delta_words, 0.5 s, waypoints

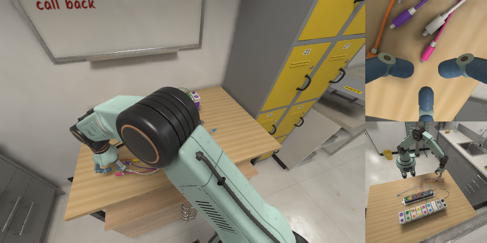R -302 580 298, 0 100 -1, 10 -1 -99, 30, tips 0 -23 133, 20 12 133, -20 11 132. Base. Camera 646, 0 70 72, 100 0 0

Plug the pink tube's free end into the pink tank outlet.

R right 1 down 10 near 4 ccw 1 open 2t500499500i502501500m498501500 B500500500
